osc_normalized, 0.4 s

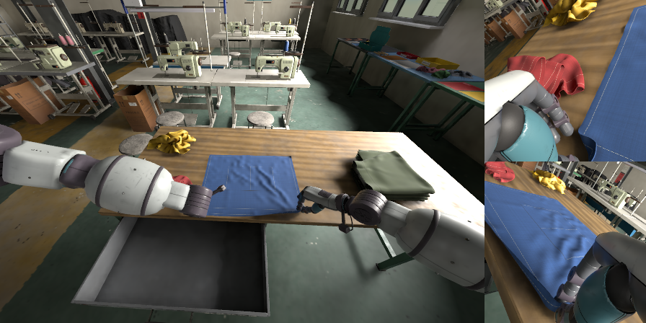R 539 -261 828, 11 19 -98, 78 59 20, 0, tips 21 49 153, 31 63 155, 8 60 154. L 538 208 827, 1 1 -100, -68 -73 -1, 28, tips 22 -34 153, 30 -82 155, 6 -82 154. Base. Head 0 45. Camera 184 0 1470, 71 0 -71, 0 -100 0

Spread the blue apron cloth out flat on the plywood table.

[0.000, 0.000, 0.000, 0.000, 0.000, 0.000, 1.00, 0.000, 0.000, 0.000, 0.000, 0.000, 0.000, 0.000, 0.000, 0.000, 0.092, -0.031, 0.318, 0.007, -0.002, -0.189, 0.52, 0.000, 0.000, 0.000, 0.000, 0.000, 0.000, 0.000, 0.000, 0.000, 0.000, 0.000, 0.000, 0.000, 0.000]
